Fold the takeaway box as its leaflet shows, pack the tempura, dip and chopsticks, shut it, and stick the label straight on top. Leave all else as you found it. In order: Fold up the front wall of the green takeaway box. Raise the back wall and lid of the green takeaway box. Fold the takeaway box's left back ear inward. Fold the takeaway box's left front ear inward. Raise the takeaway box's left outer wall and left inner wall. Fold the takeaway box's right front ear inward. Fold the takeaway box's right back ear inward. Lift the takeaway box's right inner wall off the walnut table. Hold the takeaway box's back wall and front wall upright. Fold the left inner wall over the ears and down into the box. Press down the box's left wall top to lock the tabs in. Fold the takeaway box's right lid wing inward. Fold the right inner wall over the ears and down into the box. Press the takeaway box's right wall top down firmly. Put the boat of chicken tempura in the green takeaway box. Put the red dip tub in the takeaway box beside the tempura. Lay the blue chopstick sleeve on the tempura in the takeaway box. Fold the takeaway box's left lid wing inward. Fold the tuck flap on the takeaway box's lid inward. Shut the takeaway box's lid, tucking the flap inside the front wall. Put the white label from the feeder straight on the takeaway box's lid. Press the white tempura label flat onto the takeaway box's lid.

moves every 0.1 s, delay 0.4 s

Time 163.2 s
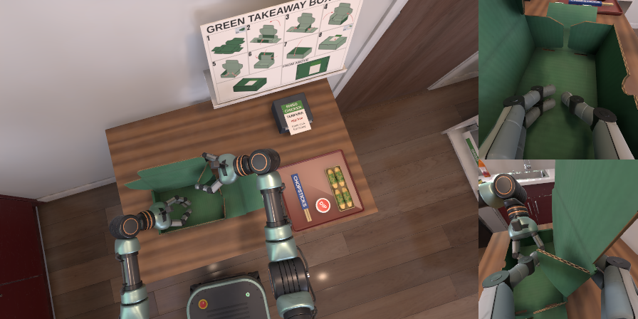C577 R466744294416553492490500600048t500466646i512531647m488531647e531720222 L452780270566570528537502407008t500513645i512488647m488489646e426743176

R523503506500497499500
R529504506499497499500t500504499m500498499 Lm500471507
R534506505499496499500t500512498i500492498m500492498
R539509502499496497500t500523495i500483496m500484496
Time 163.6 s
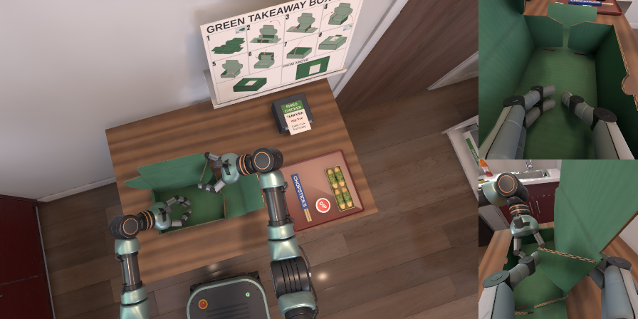C577 R468744294416553490489500599048t500467645i512532647m488531647e532719223 L452780270566570528537502407008t500513645i512488647m488488646e426743176

R543512496499496496500t500531491i500474493m500479494
R543513489500496495500t500496501i500502501m500504501
R542513484500497494500t500486504
R542515481501499493500t500482505
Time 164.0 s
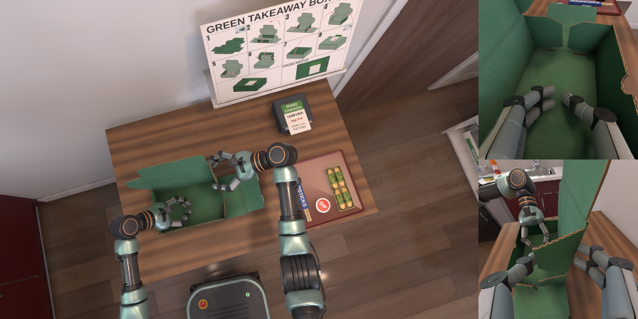C577 R481745295417554485483501598048t500467645i512534647m488530646e537716225 L452780270566570528537502407008t500513645i512488647m488488646e426743176

R541516480501500492500
R542519482502500489500
R541521486503499488500
R536525489503499487500 Lm500470507
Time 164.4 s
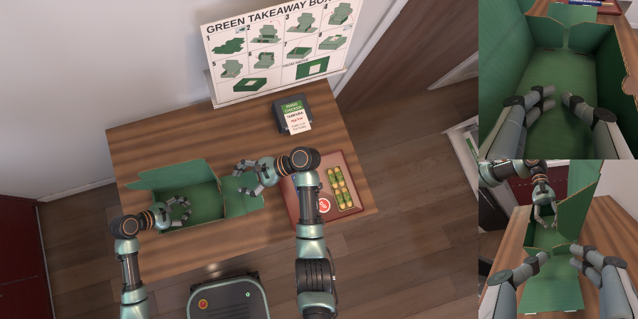C577 R500751289423560481479503598039t500472645i512528646m488527646e547721222 L452780270566570528537502407008t500513645i512488647m488489646e426743176

R531531491502500487500
R521538492502500488500
R510544494502500488500
R503536496502500491500
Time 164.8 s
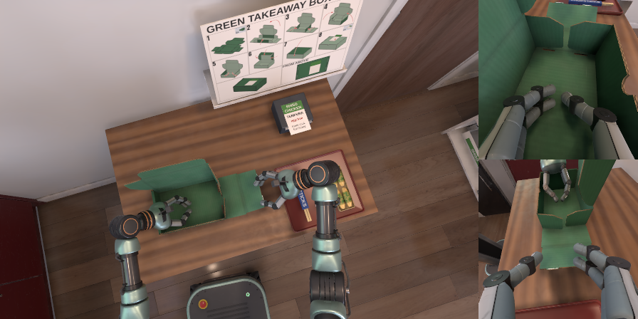C577 R519759281433573484479502598046t500467645i512531647m488531646e558729214 L452780270566570528537502407008t500513645i512488647m488489646e426743176

R500515499
Lm500469507
hold
R499501502
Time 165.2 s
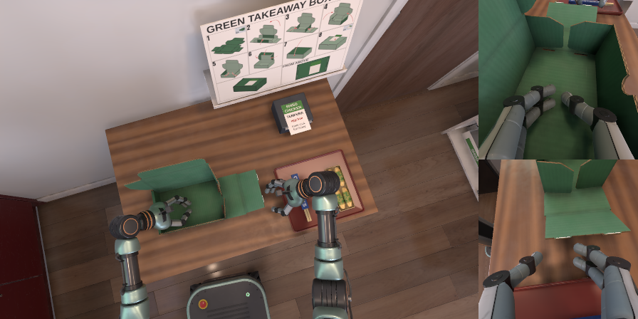C577 R527776277447584487479502598046t500467645i512531647m488531646e561735207 L452780270566570528538502407008t500513645i512488647m488489646e426743176

hold
R497501501
R487502497
R479502494499500502500
R479496494500499505500
R484488497501497508500 Lm500469506
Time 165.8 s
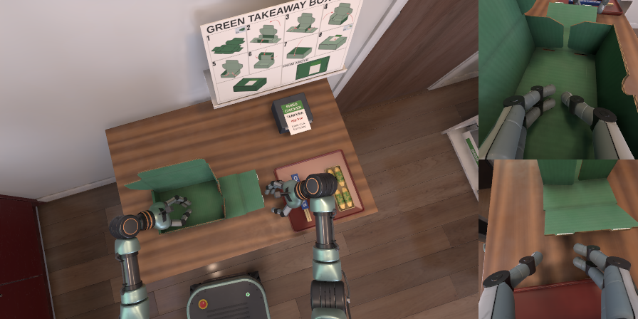C577 R527778277449585488479502598046t500467645i512531647m488531646e561736206 L452780270566570528537502407008t500513645i512488647m488489646e426743176

R488481499501495511500
R491478500502493512500
R491480500505492511500 Lm500469506
R490482500506491511500
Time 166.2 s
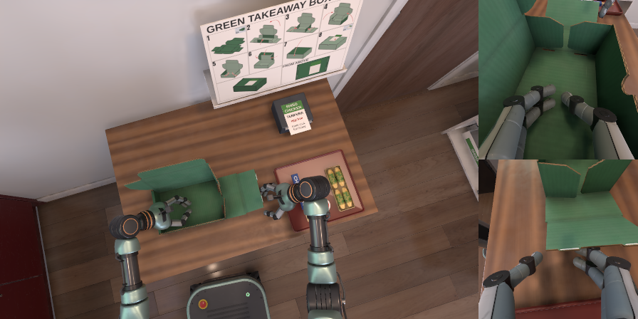C577 R520777275445582487478500598047t500467645i512532647m488531646e558738204 L452780270566570528537502407008t500513645i512488647m488488646e426743176

R488485500507490510500
R487487500509489509500
R486489500510489508500
R487491500510490507500i500500499
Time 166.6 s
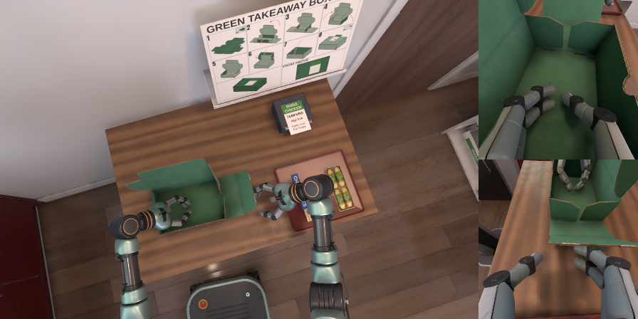C577 R516768274433573485469491595047t500467645i512532647m488531646e560737205 L452780270566570528537502407008t500513645i512488647m488488646e426743176

R487493501510490505500 Lm500470507
R487495501511489504500
R487496501512489503500
R488497501512490503500
